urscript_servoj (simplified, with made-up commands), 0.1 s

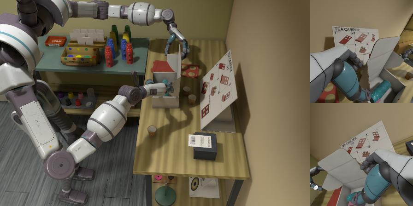R joints 46 36 -55 117 29 -39 99, 612 104 225, 1 90 -44, 99 -5 -9, 84, tips 21 6 154, 30 110 155, 6 110 154. L joints 39 60 -26 84 113 -61 -8, 671 401 203, -20 -67 -71, -95 30 -2, 77, tips 22 -10 154, 30 -107 155, 6 -107 154. Torso joints 546. Base. Camera 737 -1114 1279, -9 71 -70, 99 12 0
right: servoj([0.8017, 0.6331, -0.9682, 2.0436, 0.5108, -0.6799, 1.7295])
right: rq_move(75)
right: set_thumb([0.021, 0.006, 0.154])
right: set_index([0.030, 0.110, 0.155])
right: set_middle([0.006, 0.110, 0.154])
left: servoj([0.6818, 1.0536, -0.4532, 1.4599, 1.9704, -1.0593, -0.1473])
left: rq_move(89)
left: set_thumb([0.022, -0.010, 0.154])
left: set_index([0.030, -0.107, 0.155])
left: set_middle([0.006, -0.107, 0.154])
set_torso([0.546])
set_base([0.000, 0.000, 0.0000])

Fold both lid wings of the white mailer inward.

right: servoj([0.7997, 0.6283, -0.9684, 2.0456, 0.5064, -0.6836, 1.7304])
right: set_index([0.030, 0.111, 0.155])
right: set_middle([0.006, 0.109, 0.154])
left: servoj([0.6807, 1.0523, -0.4549, 1.4688, 1.9657, -1.0518, -0.1389])
left: rq_move(96)
left: set_thumb([0.024, -0.012, 0.154])
